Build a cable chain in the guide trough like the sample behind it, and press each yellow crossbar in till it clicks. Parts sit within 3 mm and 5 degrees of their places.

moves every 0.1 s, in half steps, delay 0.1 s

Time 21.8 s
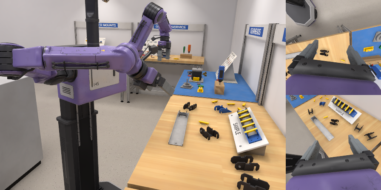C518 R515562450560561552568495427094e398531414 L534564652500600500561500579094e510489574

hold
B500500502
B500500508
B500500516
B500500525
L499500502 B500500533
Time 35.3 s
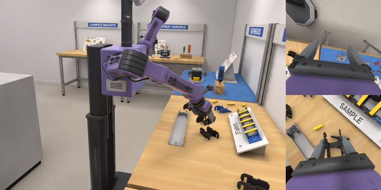C518 R576613514546576546571500430055e491535443 L515564717500600500523500597094e525489636

R450500635502458499500
R448504636502458499500e570488540
R447508634502458499500e573492545
R447516632500456500500e580498552
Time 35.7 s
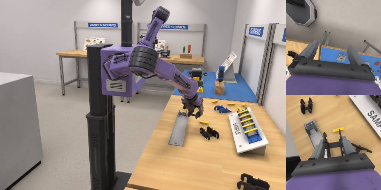C518 R569613533536576555584500446055e499534447 L515564717500600500523500597094e525489636

R449524627501458502500e580510554
R458528608501466502500e574514554
R468528582502474501500e556518542
R480522552502484499500
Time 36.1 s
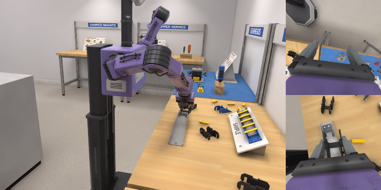C518 R559617555520576562595500469055e514534458 L515564717500600500523500597094e525489636

R489514526502490499500
hold
R499502502
hold
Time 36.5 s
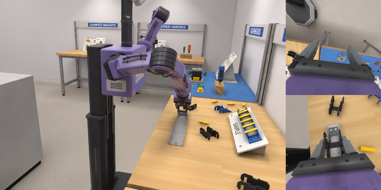C518 R557619560517575564597500475055e516536460 L515564717500600500523500597094e525489636

hold
R502506499
R502514499
R502528499
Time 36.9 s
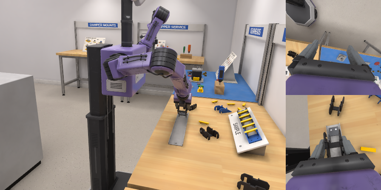C518 R558620560516575564597500475055e516537460 L515564717500600500523500597094e525489636

R502536499
R501542498
R498544499
R498538501
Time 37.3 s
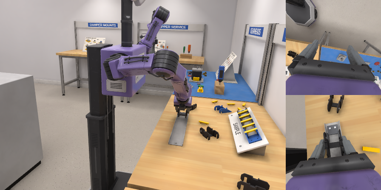C518 R558626560517575564597500474055e518539461 L515564717500600500523500597094e525489636

R498530501
R498520501
hold
hold
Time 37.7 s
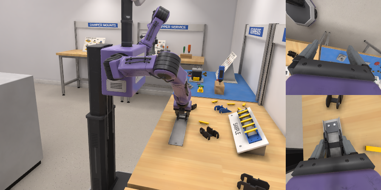C518 R558630560517575564597500474055e520541463 L515564717500600500523500597094e525489636

R498502501500500500500
hold
hold
hold
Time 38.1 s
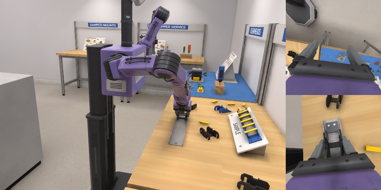C518 R558630560517575563597500474055e520540463 L515564717500600500523500597094e525489636

hold
R498502501500500500520
hold
hold
R500500500
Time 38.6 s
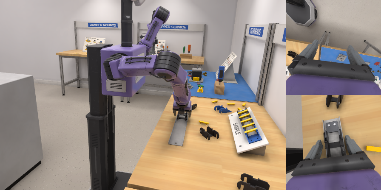C518 R558631560517575563597500474075e520540463 L515564717500600500523500597094e525489636

R500488500
R500466500
R509442516500506500500
R523424545500514500500
R539430576498522501500
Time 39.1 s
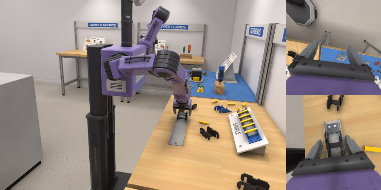C518 R558625561518575563596500473075e519536464 L515564717500600500523500597094e525489636

R549450605498528501500
R558474621498532501500
R560492628500536500500
R562502628502538499500
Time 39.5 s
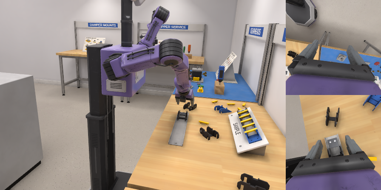C518 R566617578527577559591500459075e528530481 L515564717500600500523500597094e525489636

R561512626502538499500
R556520613501534498500
R544528595499528498500
R531526566499520498500
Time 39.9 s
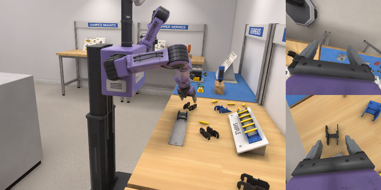C518 R575619597538576552581500442075e535539499 L515564717500600500523500597094e525489636

R519520536
R510510514
R503504503
R500502500500502500500
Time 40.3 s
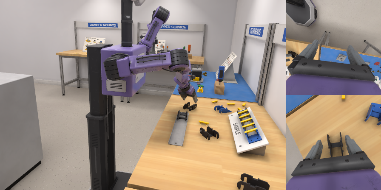C518 R578622604541576550577500436075e537542504 L515564717500600500523500597094e525489636

hold
hold
hold
hold
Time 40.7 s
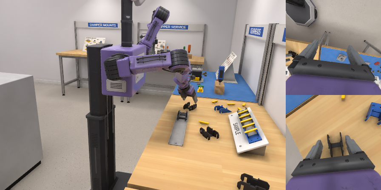C518 R578623604542576549577500436075e537542505 L515564717500600500523500597094e525489636

hold
R501500498
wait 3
R503520497
R505542496
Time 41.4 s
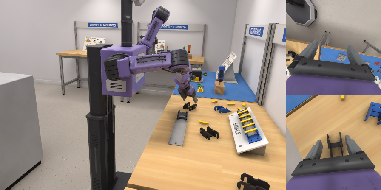C518 R578623604542576549577500436075e537542505 L515564717500600500523500597094e525489636

R506552498
R502544499
R500526500
hold
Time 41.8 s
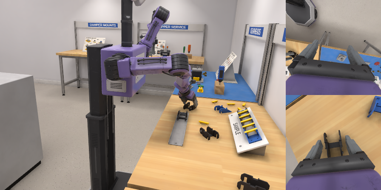C518 R579630604542576549577500436075e537548506 L515564717500600500523500597094e525489636

hold
R500502500502500499460
R500502500502500499460
R500502500500500500460
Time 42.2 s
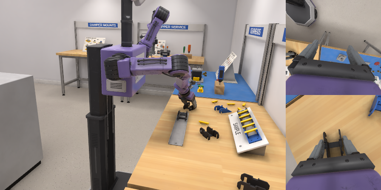C518 R579631604542576550577500436055e537548506 L515564717500600500523500597094e525489636

R500502500500500500490
R500502500500500500490
R500502500500500500490
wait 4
R500482500
R499458496
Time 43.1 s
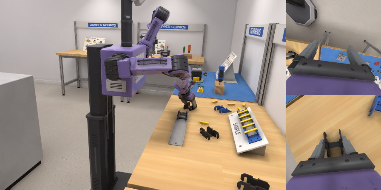C518 R579631604542576549577500436055e537548505 L515564717500600500523500597094e525489636

R493428481500496500500
R482412459500490500500
R467420430500484500500
R458442406500478500500
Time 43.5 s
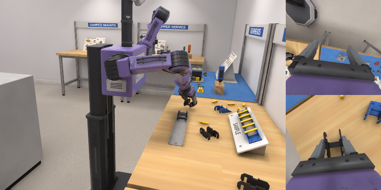C518 R578620600541576551578499438055e535538498 L515564717500600500523500597094e525489636

R451468389501476502500e458452389
R448486384501474502500e450458392
R445496383501474502500e443460398
R445502381501474502500e437462406
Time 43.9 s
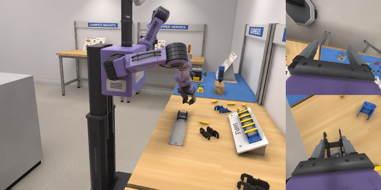C518 R570615583534576556586500448055e528531480 L515564717500600500523500597094e525489637

R445504381501474502500
R447508380500474500500
R445512381500474500500
R446518384500474500500
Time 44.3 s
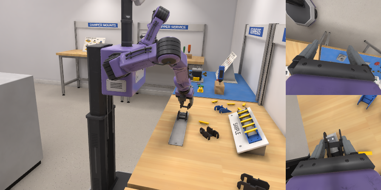C518 R562615563525576560592500461055e517528464 L515564717500600500523500597094e525488637

R453522401501476502500
R461524424501482502500
R475518451501488502500
R486512475
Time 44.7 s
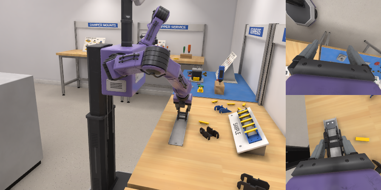C518 R556618549519576562596500472055e507535452 L515564717500600500523500597094e525489637

R495506489
hold
hold
hold
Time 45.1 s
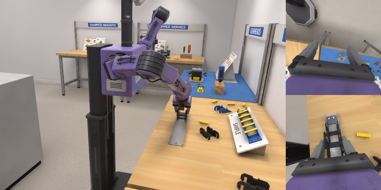C518 R554619545516576563597500474055e504538449 L515564717500600500523500597094e525488637

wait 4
R501498502
hold
hold
hold
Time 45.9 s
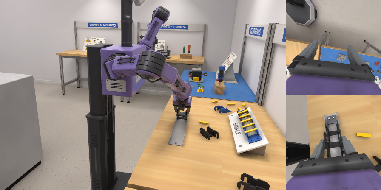C518 R554619545517576563597500474055e504538449 L515564717500600500523500597094e525488637

hold
R500508500
R498516501
R498528501
R500536500
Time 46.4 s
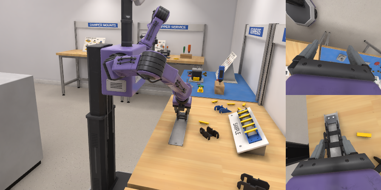C518 R554621546516576563597500474055e505539449 L515564717500600500523500597094e525488637

R500542500
R500542500
R499538498
R500530500
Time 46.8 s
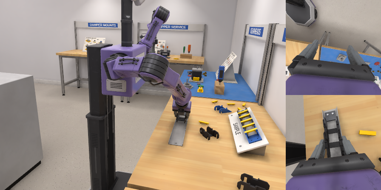C518 R554627546516576563597501474055e507541450 L515564717500600500523500597094e525488637

R500520500
hold
hold
R499504498500500500500
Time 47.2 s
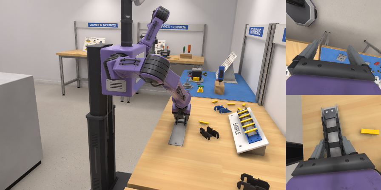C518 R554630546517576563597500474055e508542451 L515564717500600500523500597094e525488637

hold
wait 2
R500504500500500500520
hold
hold
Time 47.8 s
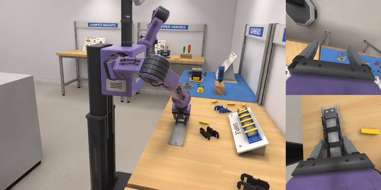C518 R554630546517576563597500474075e508542451 L515564717500600500523500597094e525489637

hold
R499486498
R499464498
R506436484500506500500
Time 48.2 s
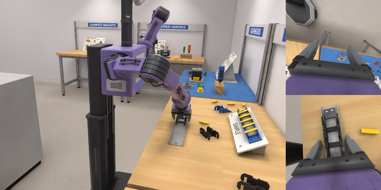C518 R554629545517576563597500474075e508542451 L515564717500600500523500597094e525489637

R514414461500516500500
R524414431500528500500
R531434404500538500500
R536462386500546500500
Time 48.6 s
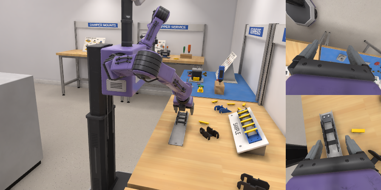C518 R558616536525576560593499462075e496537445 L515564717500600500523500597094e525488637

R539482376501550502500e414498469
R543494373500552500500
R542498371500552500500
R542502371500552500500
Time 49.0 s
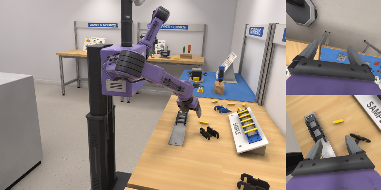C518 R563613519538576553581500441075e486537441 L515564717500600500523500597094e525489636

R539502370500552500500
R539502370500552500500
R539502368498552501500
R539502368498552501500
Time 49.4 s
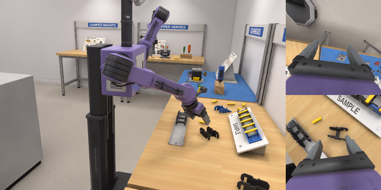C518 R571613496553576538558500419075e474541437 L515564717500600500523500597094e525489636

R538502366498552501500
R538502366500552500500
R538502366500552500500
R536502367498552501500
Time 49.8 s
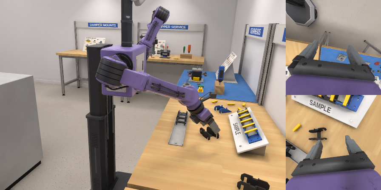C518 R578613475562576522533500406075e469543437 L515564717500600500523500597094e525489636

R536502365498552501500
R534502365498552501500
R534500365498554499500
R534500365498554499500
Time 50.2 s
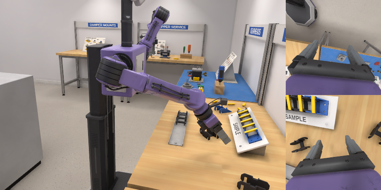C518 R584614454565576503505500400075e471542437 L515564717500600500523500597094e525489636

R534502365498552499500
R533504368500552500500
R533510368500552500500
R530518366500552500500
